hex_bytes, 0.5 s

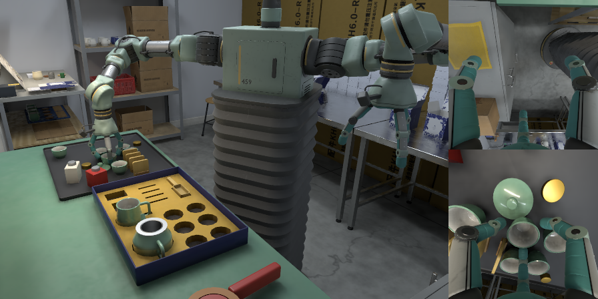R -429 516 1198, 1 100 0, -41 0 91, 66, tips 0 -41 147, 35 20 146, -36 20 146. L 343 275 703, 0 100 0, -88 0 47, 142, tips 0 82 147, 71 -41 147, -71 -41 147. Base. Camera 1456, 0 38 93, 100 0 0

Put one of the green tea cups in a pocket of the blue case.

8008008008008008009A58008458047C87E57FF8387E57FF800800800800800800000800800800800800800800800800800800800
